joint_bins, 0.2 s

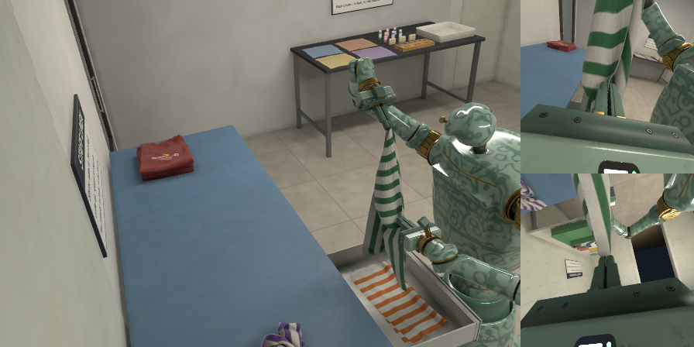R joints 142 37 -78 84 -59 90 -49, 414 -48 1372, 0 82 -58, -100 0 0, 2. L joints 96 62 -92 128 -14 29 -98, 407 49 1076, 0 -100 -6, -100 0 0, 3. Torso joints 252. Base. Camera 1118 1033 1986, -22 -83 -51, -95 31 -9

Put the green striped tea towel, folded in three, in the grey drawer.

128 128 128 128 128 128 128 10 135 127 125 127 125 130 134 41 128 128 128 128
